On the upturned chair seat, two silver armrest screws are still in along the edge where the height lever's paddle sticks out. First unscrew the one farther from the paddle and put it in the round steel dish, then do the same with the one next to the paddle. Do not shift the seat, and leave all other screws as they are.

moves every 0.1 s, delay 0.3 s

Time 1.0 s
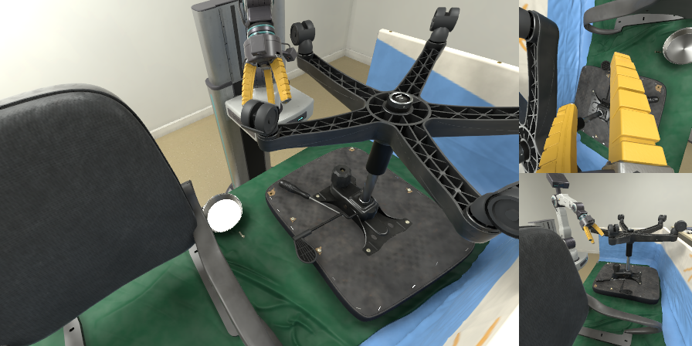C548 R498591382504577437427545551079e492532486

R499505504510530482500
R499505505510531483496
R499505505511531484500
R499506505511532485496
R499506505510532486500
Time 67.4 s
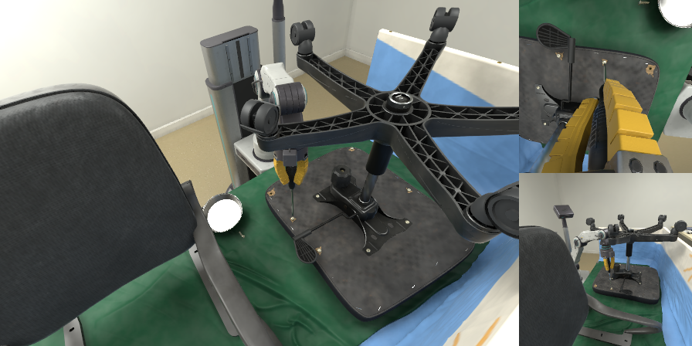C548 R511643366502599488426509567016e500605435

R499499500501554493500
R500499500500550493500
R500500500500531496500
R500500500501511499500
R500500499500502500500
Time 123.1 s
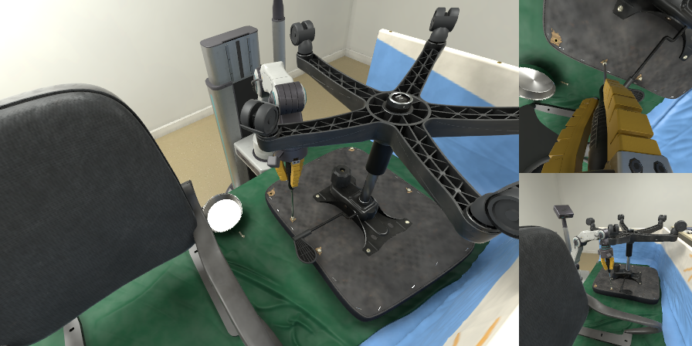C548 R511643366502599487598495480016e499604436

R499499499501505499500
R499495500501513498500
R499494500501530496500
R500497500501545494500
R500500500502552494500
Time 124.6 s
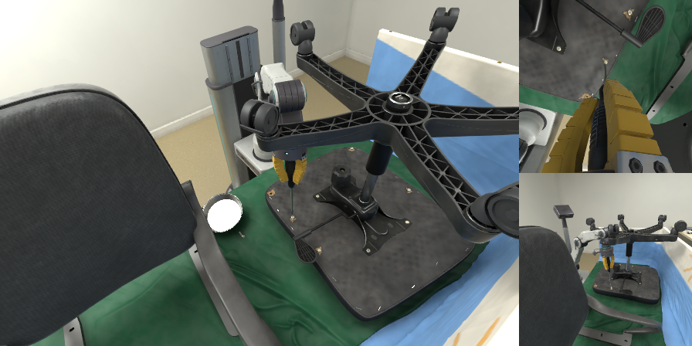C548 R511642366502599489463491408016e500606434

R500500500501554494500
R500500500501554494500
R501499500501554494500
R501499500501554494500
R500500500501554494500
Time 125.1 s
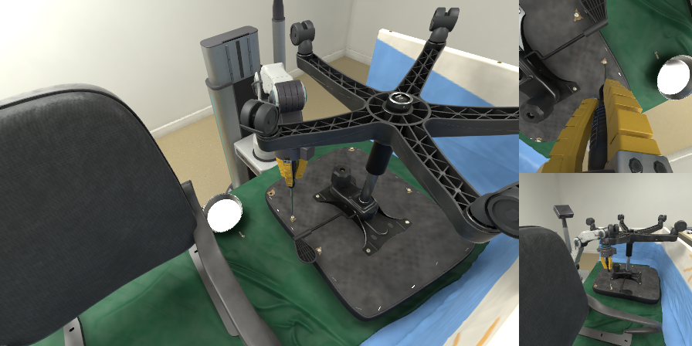C548 R510642366502599489401500483016e500605434

R500500500500554493500
R500500500500554493500
R500499500501554493500
R500499499501554493500
R499500499501554493500
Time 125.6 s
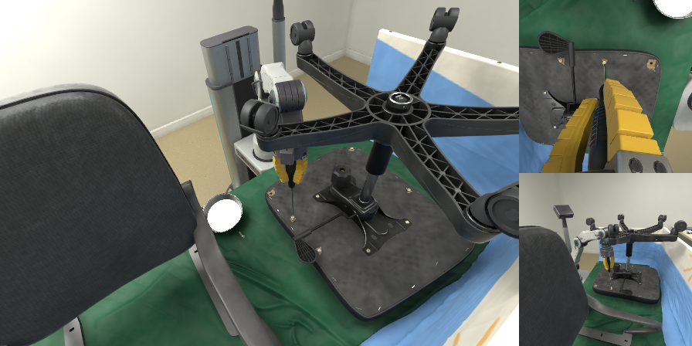C548 R511642366502599488434510575016e500605435

R499500500501550493500
R500500500501532496500
hold
R500500500500502500500
hold
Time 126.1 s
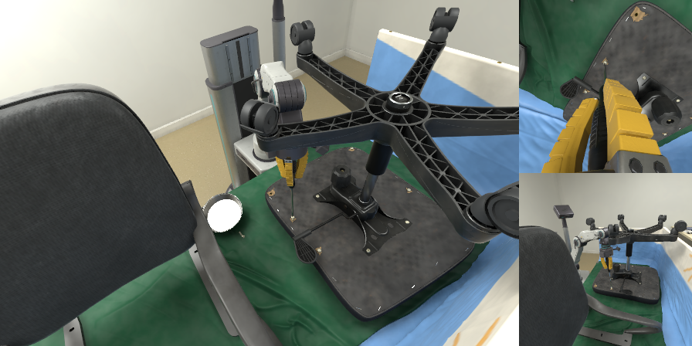C548 R511642366502599487528512595016e499605436

hold
R499501500
R499503500
R500505499
R500506499500496500500
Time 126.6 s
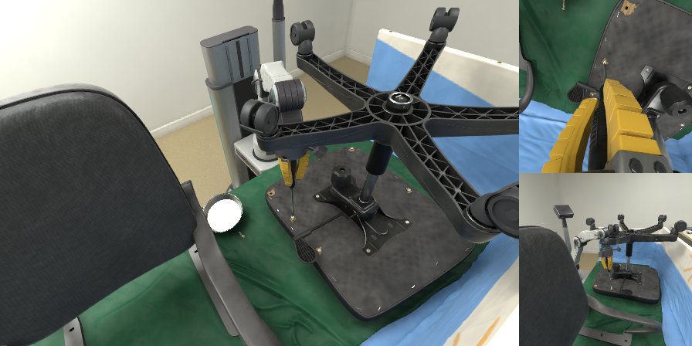C548 R511642366502599487538511592016e499605436

R500504499500477503500
R499502500499457506500
R499502499499447507500
R499502499500444507500
R500502499500444507500
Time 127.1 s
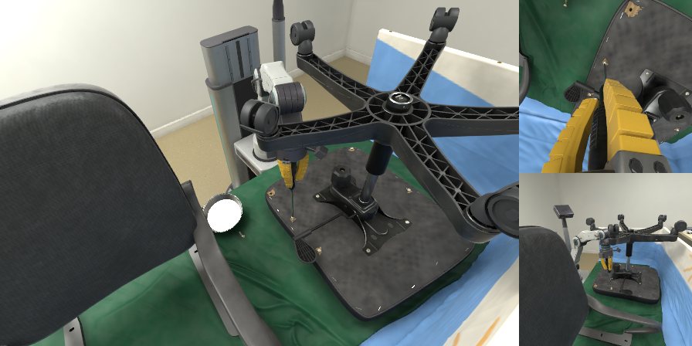C548 R511643366502599487525512596016e499604436

R499502500500444507500
R499503500500444507500
R499503500500443507500
R499503500500443507500
R499503500501444507500
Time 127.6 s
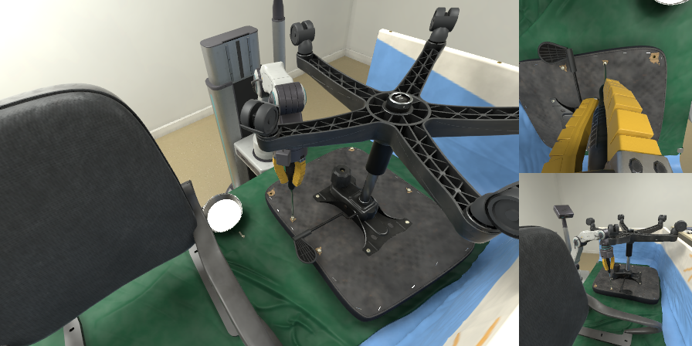C548 R511643366502599487439511578016e499604436

R499503500501444507500
R499503501500444507500
R499503501500444507500
R499503500501443507500
R499503500501443507500
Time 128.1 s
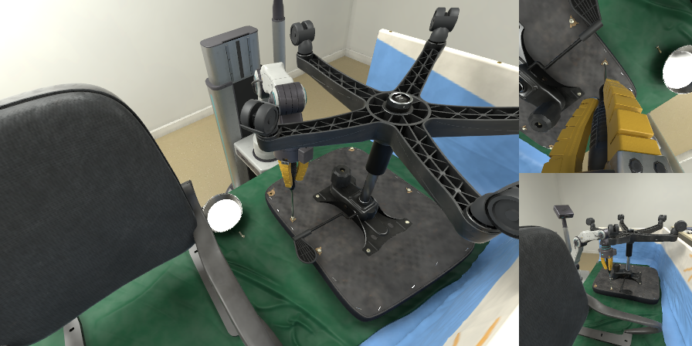C548 R511643366502599488403499476016e499605435

R499503501500444507500
R499503501500444507500
R499503500500444507500
R499503500500444507500
R499503500499443507500
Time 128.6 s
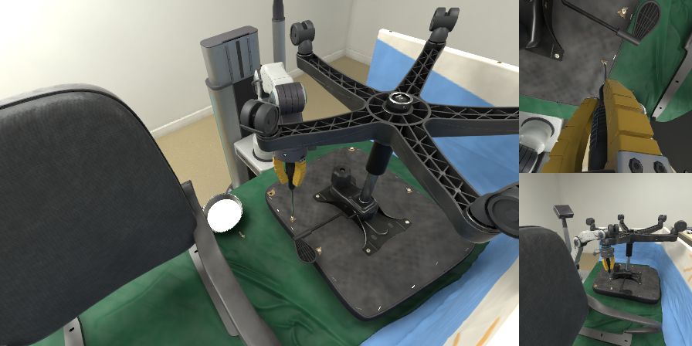C548 R511643366502599487472488405016e499605436

R499503500499443507500
R499503500499444507500
R499503499499444507500
R499503499499447507500
R499504499500467505500
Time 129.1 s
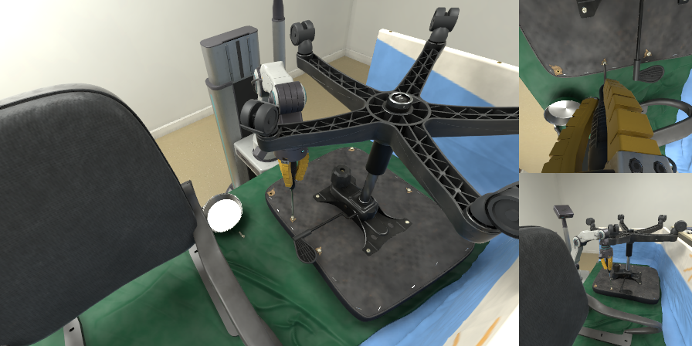C548 R511643366502599487569489428016e499604436

R499504499500487502500
hold
hold
R499499499501505499500
R499495500501514498500
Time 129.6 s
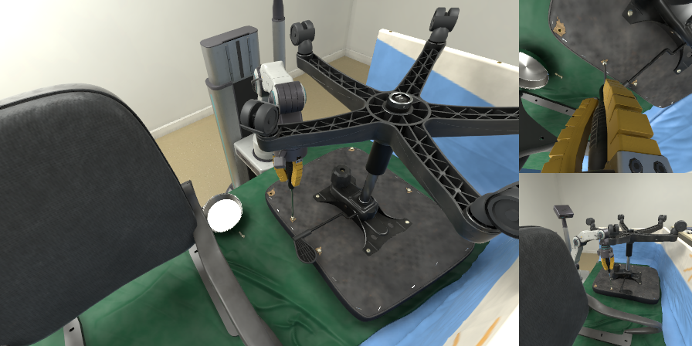C548 R511643366502599487599496490016e499604436

R499494500501530496500
R499497500502545494500
R499500500502552494500
R500500500502554494500
R500499500502554494500
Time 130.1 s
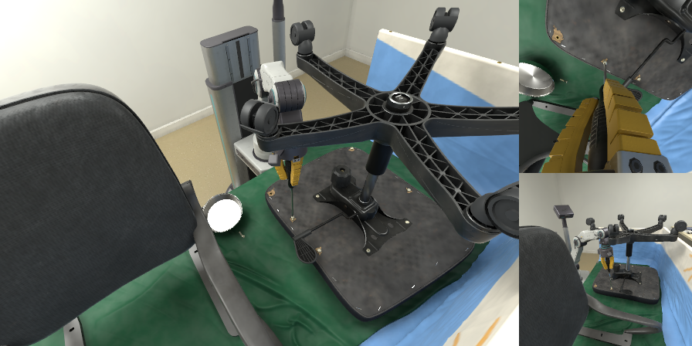C548 R510641366502599487594494468016e499605436

R500499500502554494500
R500500500502554494500
R500500500502554494500
R501500500501554494500
R500500500501554494500
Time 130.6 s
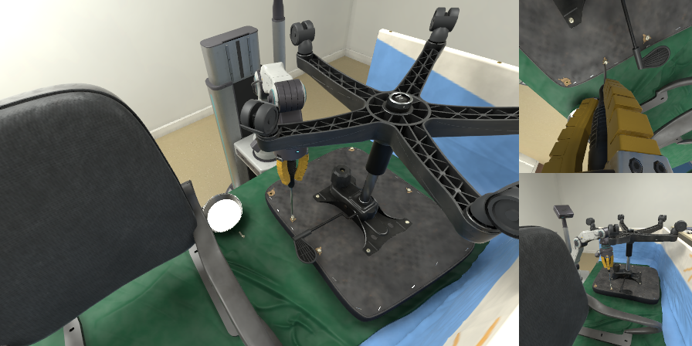C548 R510641366502599488532488406016e499605434

R500500500501554494500
R500500500502554494500
R501500500501554494500
R500500500501554494500
R500499500501554494500
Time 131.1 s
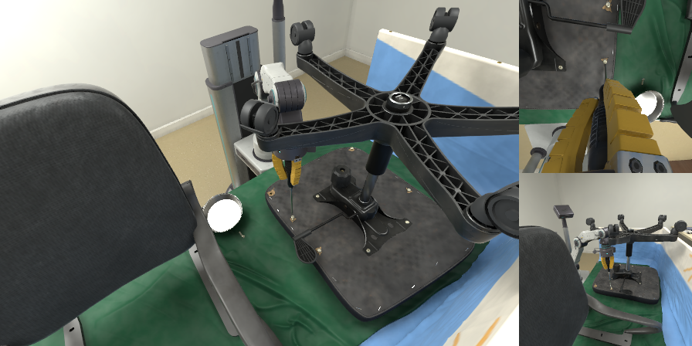C548 R510641366502599489429493430016e499605434

R500499499501554494500
R500500500501554494500
R500500500501554494500
R500500500500554493500
R500500500500554493500
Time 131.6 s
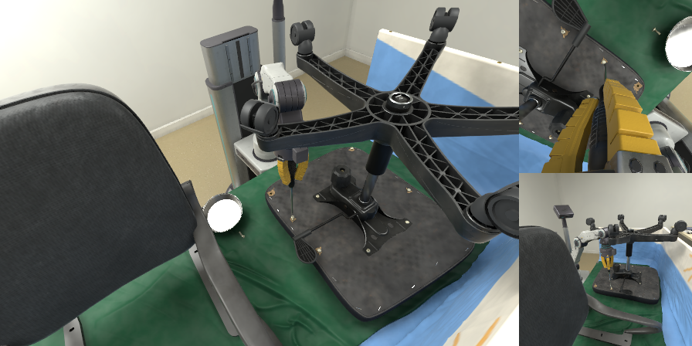C548 R510641366502599489403504524016e500605434

R500499500501554493500
R500499499501554493500
R500500500501554493500
R500500500501550493500
R500499500500531496500
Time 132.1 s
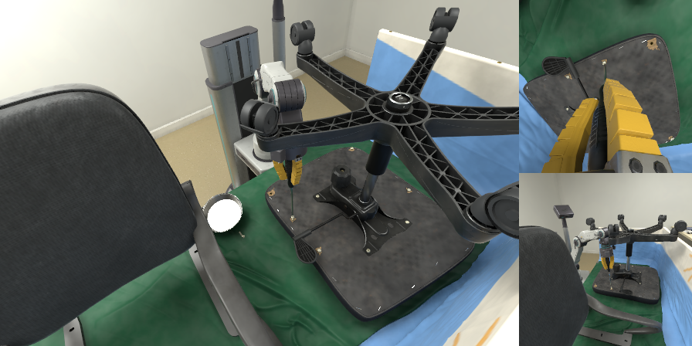C548 R511641366502599487470513595016e499605435

R499500500500511499500
R499500500500502500500
hold
hold
R500501500
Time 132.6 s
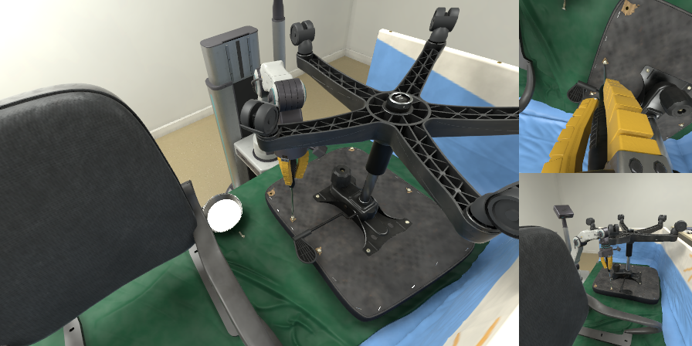C548 R511641366502599487538512592016e499604436

R501503500
R501505499
R500506499500497500500
R500504499500477503500
R500502500500456506500
